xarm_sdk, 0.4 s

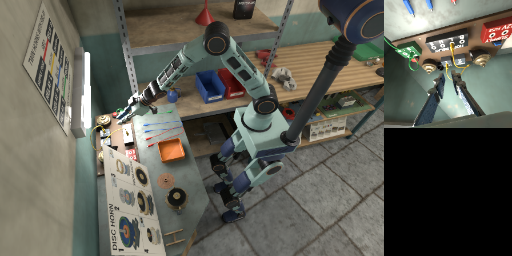R 686 -175 154, 72 -11 -69, -1 99 -16, 21. Base. Camera 532 658 1017, -17 -63 -76, -98 22 4
arm.set_servo_cartesian([686.3, -174.9, 153.9, -166.6, 44.9, -169.9])
arm.set_gripper_position(131)
base.move(0.0, 0.0, 0.0)

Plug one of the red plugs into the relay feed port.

arm.set_servo_cartesian([650.4, -168.1, 161.9, -144.6, 30.6, -129.4])
arm.set_gripper_position(159)
